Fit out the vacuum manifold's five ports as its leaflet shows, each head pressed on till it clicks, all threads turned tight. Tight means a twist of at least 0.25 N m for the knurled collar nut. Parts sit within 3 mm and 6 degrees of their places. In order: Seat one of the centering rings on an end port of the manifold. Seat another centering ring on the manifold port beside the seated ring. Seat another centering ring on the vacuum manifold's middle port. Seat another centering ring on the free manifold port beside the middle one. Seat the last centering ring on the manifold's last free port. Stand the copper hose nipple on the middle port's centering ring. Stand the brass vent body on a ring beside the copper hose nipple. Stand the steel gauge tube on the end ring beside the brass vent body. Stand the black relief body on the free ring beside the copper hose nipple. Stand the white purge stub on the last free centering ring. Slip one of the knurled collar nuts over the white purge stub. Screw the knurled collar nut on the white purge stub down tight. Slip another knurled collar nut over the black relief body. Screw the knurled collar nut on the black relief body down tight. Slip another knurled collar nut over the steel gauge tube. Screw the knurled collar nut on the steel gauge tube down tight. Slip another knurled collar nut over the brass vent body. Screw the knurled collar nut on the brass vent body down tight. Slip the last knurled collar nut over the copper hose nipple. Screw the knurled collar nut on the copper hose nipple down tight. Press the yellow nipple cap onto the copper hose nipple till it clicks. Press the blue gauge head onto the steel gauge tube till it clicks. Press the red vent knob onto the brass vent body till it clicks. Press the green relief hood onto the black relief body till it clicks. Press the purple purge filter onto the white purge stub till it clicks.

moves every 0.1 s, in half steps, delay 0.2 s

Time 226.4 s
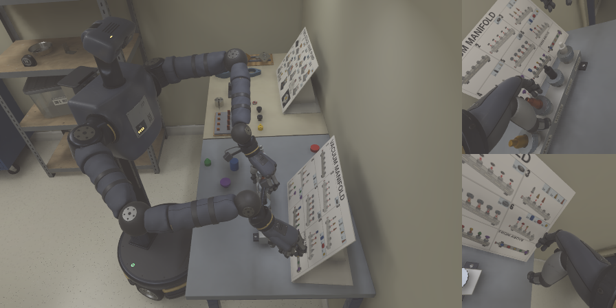C544 R524724384500600500595500467058t515511624i524583625m506584625r490540566l479539560e421686387 L512740459500600499422500563063t516493624i524414626m506414626r490460559l478459553e492659549

L502498487499500492500r500500502l501501504
L508496466497500480500r500500502
L519498472492500484500r500500502
L531498506483500500500r500500502l500500501
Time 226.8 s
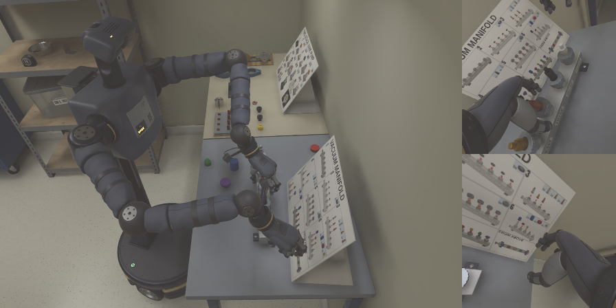C544 R524724384500600500595500467058t515511624i524583625m506584625r490540566l479539560e421686387 L513739457504600499422504563070t515496624i524411626m506411625r490460563l479461558e492659548

L544502525482500517500t500497500e506506549
L554508518492502527500t497493501
L556508492506502525500t496490501r500500501
L544510461518500519500t498487501
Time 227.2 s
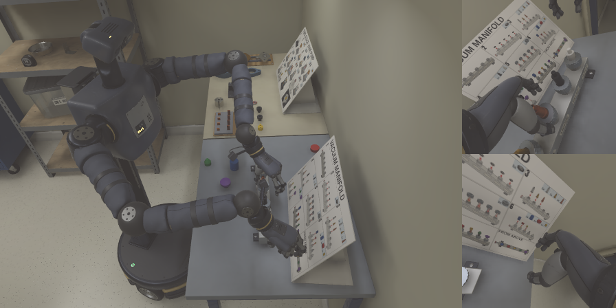C544 R523724384500600500595500467058t515511624i524583625m506584625r490540566l479539560e421686387 L519740457500599490422507562078t518504624i524411626m506411625r490460565l479461560e492662551

L515508444524502508500t502486501
L483502442525502494500t507488501
L459498462520500483500t509495501e484498441
L445494484510500473500t510502501e493492480
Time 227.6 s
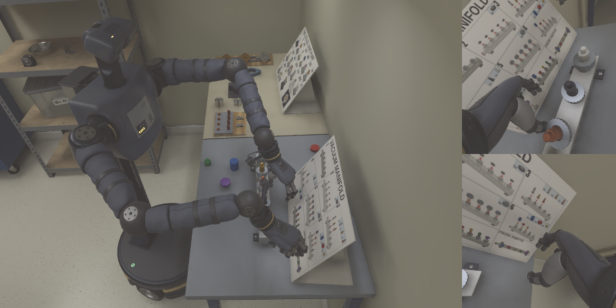C544 R524725384500600500595500467058t515511624i524583625m506584625r490540566l479539560e421686387 L526742451490599504423490563065t507490624i524411626m506411625r490460566l479461560e491663540

R498496503 L447494510496500472500t508508500e506494522
L461494536482500477500t504512500e518508563
L483494550473500490500t500513499e521518588
L508498553472502504500t496513499
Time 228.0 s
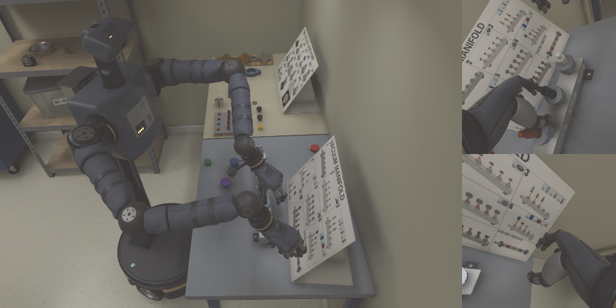C544 R523724383500600500595500467058t515511624i524583625m506584625r490540566l479539560e421685387 L517740448508599507422502563059t521485625i524411626m506411625r490460566l479461560e489662534

R502498504 L532504547480502517500t492510499
L550508527491502526500t491504500
R503502500 L556510499502502527500t490498500
L550510470514500521500t489492501
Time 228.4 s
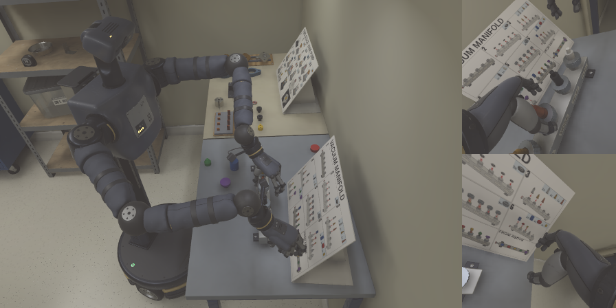C544 R523724384500600500595500467058t515511624i524583625m506584625r490540566l479539560e421685387 L518740457502599490422508562078t524504623i524411626m506411625r490460566l479461560e493666552

L527508448522502511500t495489501e487496410
L494504441526502499500t501490501
R495500496 L468498453522500487500t507491501
R494496498 L446494472514500475500t512496501e488488459
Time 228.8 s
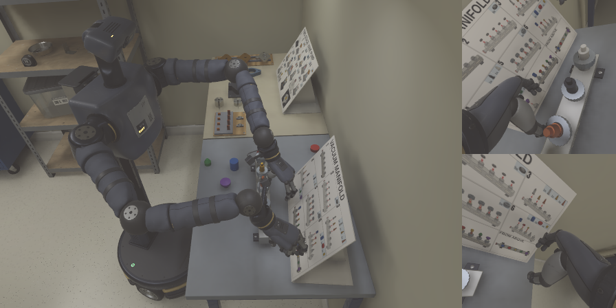C544 R525724384500600500595500468058t515511624i524583625m506584625r490540566l479539560e421685388 L527742452490599502423491563073t504499623i524411626m506411625r490460566l479461560e491666543

R496496502 L441492498500500473500t514504501e499484504
R498496503 L448494526485500476500t513513501e511488546
L473498550476500485500t507517501e520512580
L498498559473500500500t501517500e520528603
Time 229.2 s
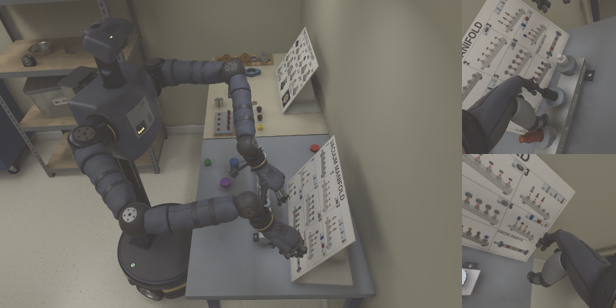C544 R524725383500600500595500467058t515511624i524583625m506584625r490540566l479539560e421685387 L518740447507599508423500564055t517481624i524411626m506411625r490460566l479461560e489663534

R504500505 L526504552476500515500t496513500e513524590
L546508532485500524500t494507499e505510554
L552510504498502526500t493500500
L550510477512502524500t491494501
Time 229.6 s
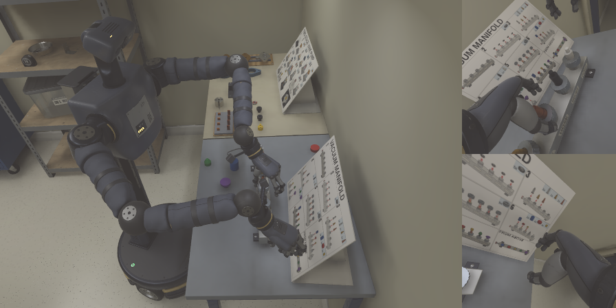C544 R524724384500600500595500467058t515511624i524583625m506584625r490540566l479539560e421686387 L518740457504599490422509562079t524505624i524411626m506411625r490460566l479461560e493666551

R501504496 L534508455521502516500t493489501
L506506442526502502500t500487501
L475502446523500490500t507488501e480482417
R495498496 L450496460517500478500t511492501e482472441
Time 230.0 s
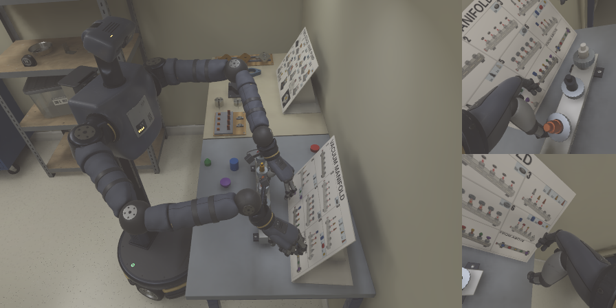C544 R524724385500600500595500468058t515511624i524583625m506584625r490540566l479539560e421686388 L526742453489599501423491563077t505503623i524411626m506411625r490460566l479461560e492667544

L440494487505500474500t516497502e494478488
R496494502 L444494518490498473500t516508502e508486533
L466496545479498482500t510514501
L492496557471500496500t503515500
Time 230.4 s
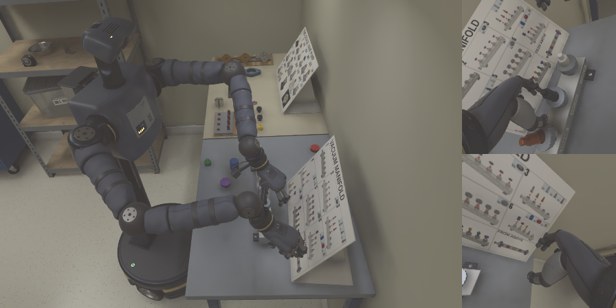C544 R524724383500600500595500467058t515511624i524583625m506584625r490540566l479539560e421685387 L519741447505599509423498564055t516481624i524411626m506411625r490460566l479461560e489663533

R505500506 L518500553473500510500t498512500
L538506539482500521500t495509500
L543506530497502520500t494502500e501492528
R500502497 L530504530517502508500t492496501
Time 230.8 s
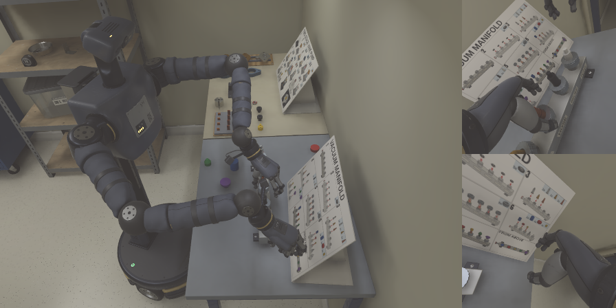C544 R524724384500600500595500467058t515511624i524583625m506584625r490540566l479539560e421685388 L517741456506599490422510562076t527502624i524411626m506411625r490460566l479461560e492664549

R498502496 L494500518521500498500t491492501
L445498494t492493500
L435494484t496495500
R499498502 L464494491
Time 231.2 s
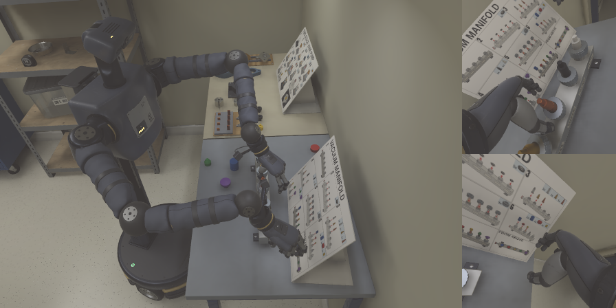C544 R524724384500600500595500467058t515511624i524583625m506584625r490540566l479539560e421686387 L519741461500600499422501563074t518500624i524411626m506411625r490460566l479461560e492661551

hold
L502502501
hold
hold
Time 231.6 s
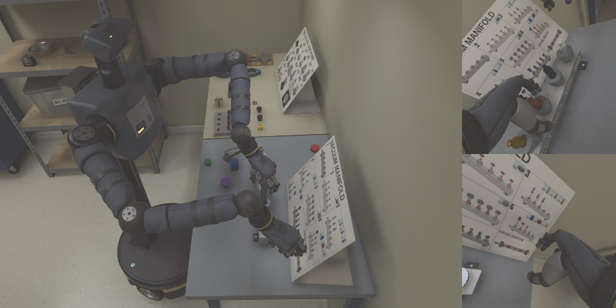C544 R524724384500600500595500467058t515511624i524583625m506584625r490540566l479539560e421686387 L512741459500600499422501563070t515496624i524411626m506411625r490460566l479461560e492660549

hold
hold
L499500502
hold
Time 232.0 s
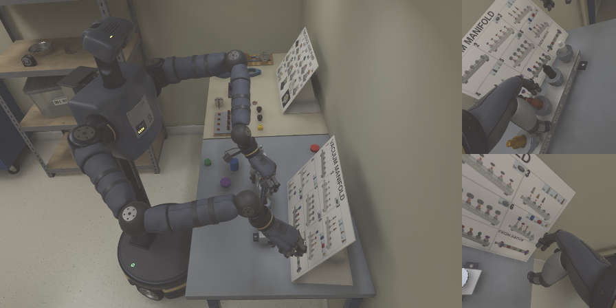C544 R524724384500600500595500467058t515511624i524583625m506584625r490540566l479539560e421686387 L512741459500600499422501563070t515496624i524411626m506411625r490460566l479461560e492661549

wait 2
Lt500495500i500503500m500505500
hold
Lt500495500i500503500m500505500
Lt500495500i500503500m500505500
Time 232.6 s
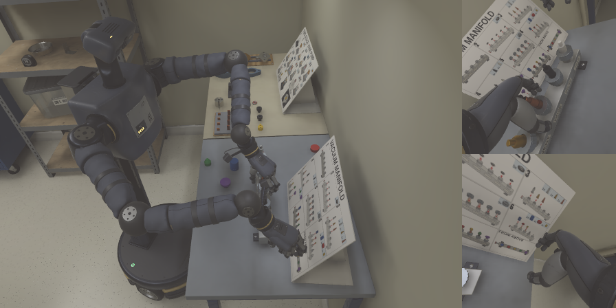C544 R524724384500600500595500467058t515511624i524583625m506584625r490540566l479539560e421686387 L512741459500600499422501563068t515495624i523411626m506412625r490460566l479461560e492661549

Lt500495500i500504500m500505500
Lt500495500m500505500
Lt500496500i500504500m500505500
Lt500496500i500504500m500505500
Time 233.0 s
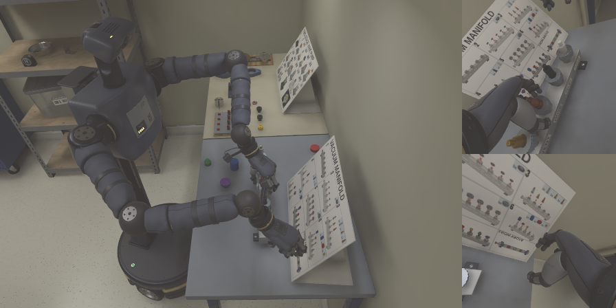C544 R524724384500600500595500467058t515511624i524583625m506584625r490540566l479539560e421686387 L512741459500600499422501563056t515489624i523416626m506419626r490460566l479461560e492661549

Lt500496500i500504500m500505500
Lt500496500i500505500m500505500
Lt500496500i500505500m501500500
Lt500496500i500506500
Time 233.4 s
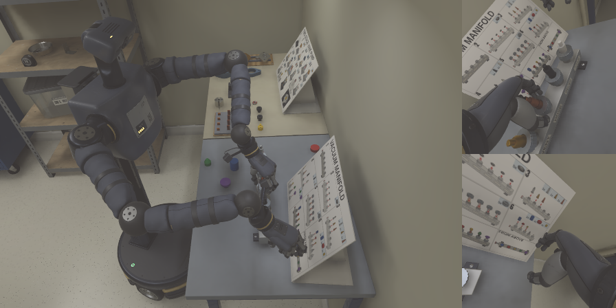C544 R524724384500600500595500467058t515511624i524583625m506584625r490540566l479539560e421686387 L512741459500600499422501563046t515484624i523421626m506424626r490460566l479461560e492660549

Lt500501500i500506499
Lt500499500i500502500m500502500
Lt501487498i499507499m499509498r500499499l500500499
Lt502474494i499513497m499514496r500500497l500500497
Lt503466489i498518495m499517494l501500497
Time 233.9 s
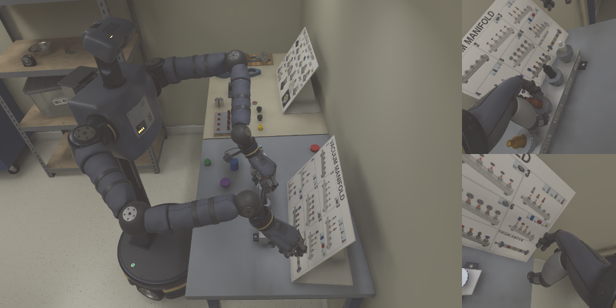C544 R524724384500600500595500467058t515511624i524583625m506584625r490540566l479539560e421686387 L512741459500600499422501563041t515482624i524426626m507425626r490460566l479461560e492660549

Lr500500497
L500498500500508500500t502467489i498519495m500518494r500500497l501499498
L500498500500520500500r500500497l500500498e500492507
L500498500500530500500r500500497l500500498
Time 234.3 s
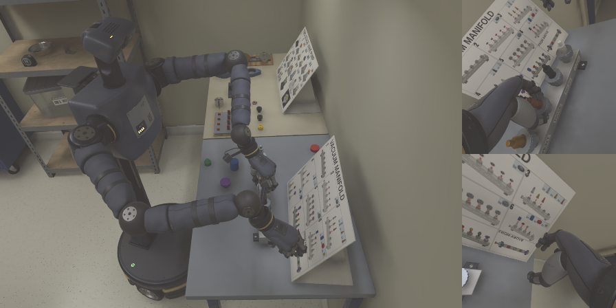C544 R524724384500600500595500467058t515511624i524583625m506584625r490540566l479539560e421686387 L512741459500600499423500563037t516479624i524427625m506426625r490460563l479461557e492661549

L500498500500534500500r500500497l500500498
L500498500500536500500
L500498500500538500500r500499498l500499498
L500500500498538499500e500494507
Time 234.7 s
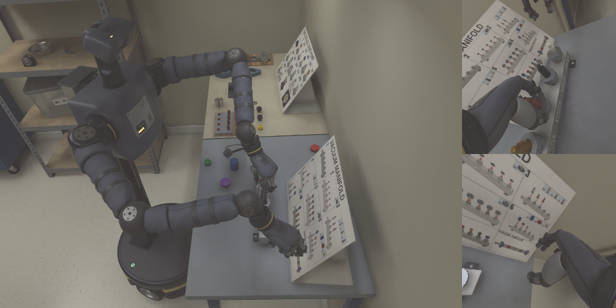C544 R524724384500600500595500467058t515511624i524583625m506584625r490540566l479539560e421686387 L512741459500600500439500579036t516479624i524428625m506427625r490460559l479460554e492660552

L500498500498536499500
L500498500500538500500t501466488r499499499l500499499
L498500499500538500500
L498498499498536499500
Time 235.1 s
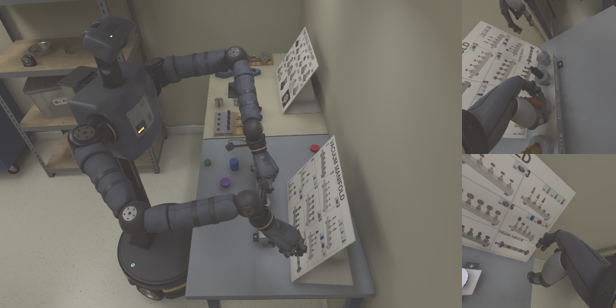C544 R524724384500600500595500467058t515511624i524583625m506584625r490540566l479539560e421685387 L512741459500600500463500593036t517479624i524428625m506427625r490459558l479459552e492659553

L498498499500532500500t499466488r500499499
L498498499500524500500
hold
Lt496466488m500516494r500499499l500500499
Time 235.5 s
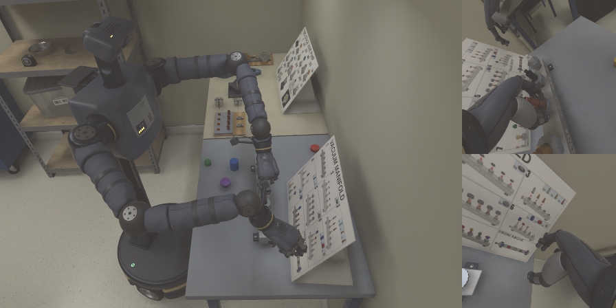C544 R524724384500600500595500467058t515511624i524583625m506584625r490540566l479539560e421686387 L512741459500600500486500599036t519479624i524428625m506428625r490458556l478458552e493666556

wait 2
Lt497482496i499509498m501508498
Lt501500500i500500501m501500500l500500501
Lt500501500i500498500m500499500
Lt500502500i500497500m500497500
Lt500502500i500496500m500496500
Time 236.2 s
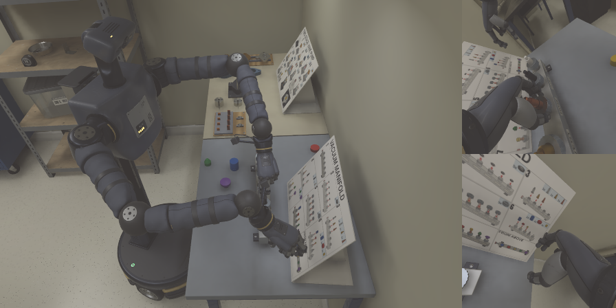C544 R524724384500600500595500467058t515511624i524583625m506584625r490540566l479539560e421685387 L512741459500600500489501599038t519480625i524428626m506427626r490457556l478458551e493667556

Lt499504500i500496500m500495500r500502502l501500501
Lt497503500i500498500m500498500r500501504l501503503
Lt496501500r500503505l501501503
Lt497499500m501501500r500501506l501502504
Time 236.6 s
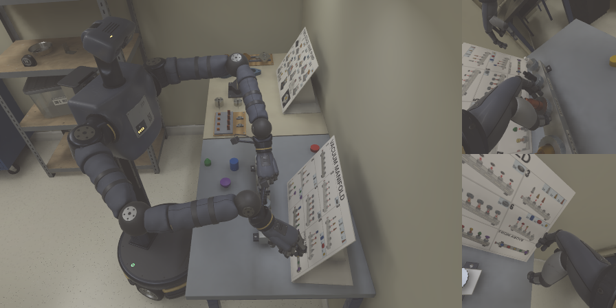C544 R524724384500600500595500467058t515511624i524583625m506584625r490540566l479539560e421685387 L512740459500600499489501599046t519484625i524423626m506423626r490458556l478458552e493667556

Ll501501505
Lr500499503
Lr500500502l500500502
Lt499499500r500500502l500500501
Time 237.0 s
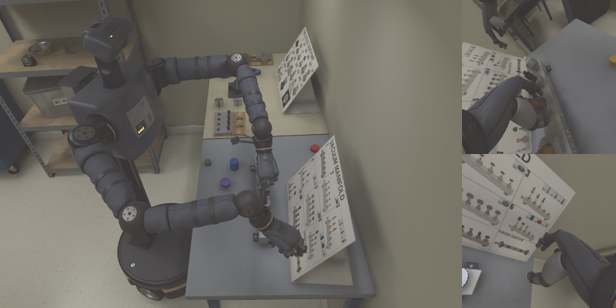C544 R524724384500600500595500467058t515511624i524583625m506584625r490540566l479539560e421686387 L512741459500600499489501599047t516485625i524423626m506423626r490460563l479461557e493668556

Lt499494500i500506500m500506500r500500502
hold
Lt500498500i500506500m500506500
Li500502499m500502499
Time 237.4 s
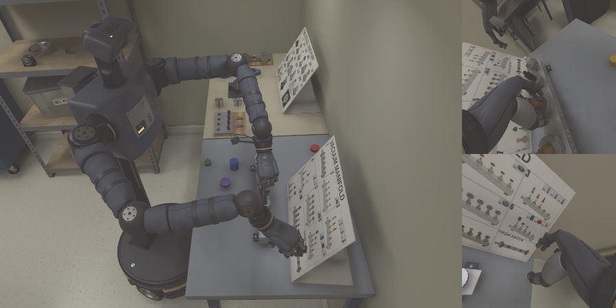C544 R524724384500600500595500467058t515511624i524583625m506584625r490540566l479539560e421686387 L512741459500600499489501599041t515482625i524426626m506426626r490460566l479461559e493668556

Lt501486497i499507498m500507497r500500499l500499499
Lt502472493i498512497m499513496r500500497l501499498
Lt503464488i498517496m499517494l501500497
Lr500500497l501500497
L500500500500506500500i498517496m500518494r500500497
L500498500500518500500r500500497l500500498
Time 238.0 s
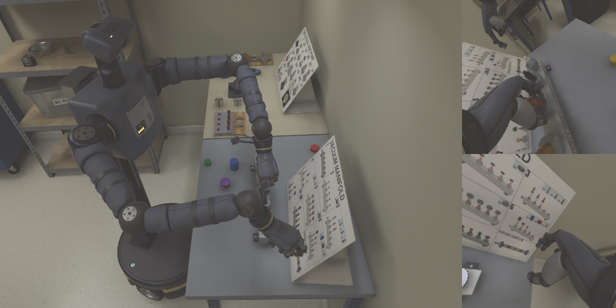C544 R524724384500600500595500467058t515511624i524583625m506584625r490540566l479539560e421686387 L512741459500600499489501599037t515480624i524429625m506427625r490460564l479461557e493668556

L498498499500526500500r500500497l500500498
L498500499500532500500
L497500500500534500500t500466488i497518495m500517494r500499497l500499498
L496500499500534500500
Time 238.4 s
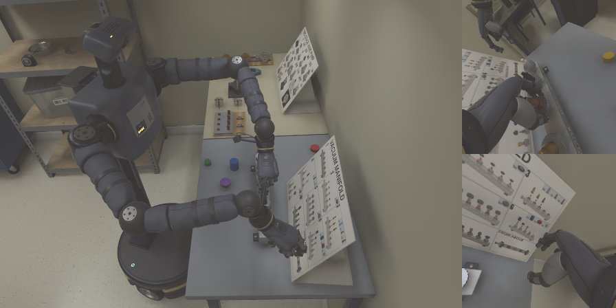C544 R524724384500600500595500467058t515511624i524583625m506584625r490540566l479539560e421686387 L512741459500600499500501600036t518479624i524429626m506428625r490460560l479461554e493671557

L496500499500532500500t495466489l500499498
L496500499500528500500t494466488i499519495r499499498e499510482
L497500500501520498500
Lt492466488m500515494r500499499l500499499
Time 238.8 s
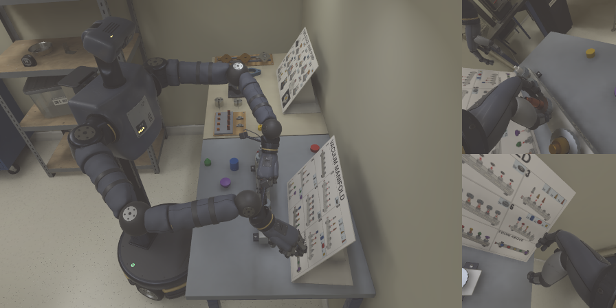C544 R524724384500600500595500467058t515511624i524583625m506584625r490540566l479539560e421686387 L512741459500600499524501597036t522479624i522428626m506429625r490459558l479460552e493678554

hold
Lt491466488i498516495r500498499
hold
Lt494482496i499508498m501508498r499500500
L501498498500502500500t501500500i500500501m500501500r500501500
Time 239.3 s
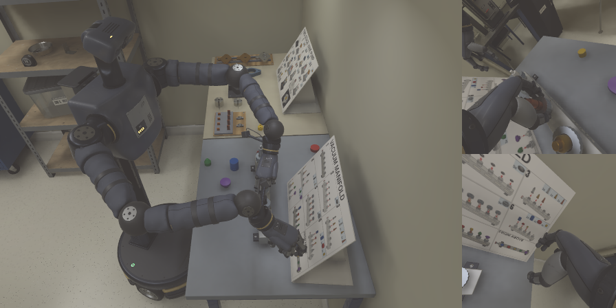C544 R524724384500600500595500467058t515511624i524583625m506584625r490540566l479539560e421686387 L512741459500600499532500595035t520479624i524430625m505429625r490457556l478458551e493678552

Lt500502500i500498500m500499500
Lt500502500i500497500m500497500
L502500501t499503500i500496500m500496500
Lt498504500i500494500m500495500r500501502l500501501
Lt495502500i500496500m501497500r500501503l500501503
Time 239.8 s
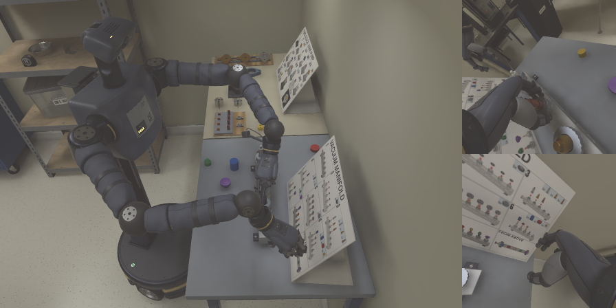C544 R524724384500600500595500467058t515511624i524583625m506584625r490540566l479539560e421686387 L512741459500600499533500595040t522483625i524428626m505427625r490458556l478458551e493678552

Lt495500500r500502507l501503504
Lr500501506l501501506
Lt498499500l500500504
Lr500500502l501501503
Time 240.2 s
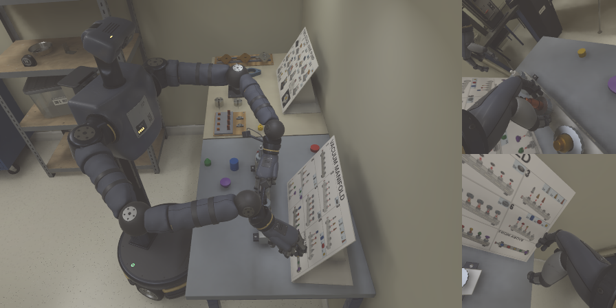C544 R524724384500600500595500467058t515511624i524583625m506584625r490540566l479539560e421686387 L512741459500600499533501594047t517485625i524423626m506423625r490459559l478460553e493678552

Lt499499500r500500502l500500502
Lr500500502
L500500500500496500500t500502500i499497500m500497500r500500502l500500501
L500500500500488500500t500503500
L500498500500478500500
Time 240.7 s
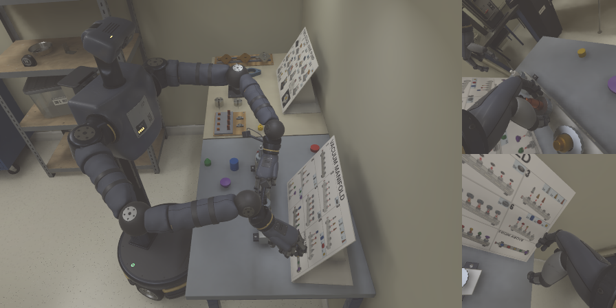C544 R524724384500600500595500467058t515511624i524583625m506584625r490540566l479539560e421686387 L512741459500600499533500594046t515484625i524423626m506423625r490460565l478461559e493678552

L499500502500470500500i500499500
L499500502500466500500
L500500500500464500500
L500500500500464500500e500462503
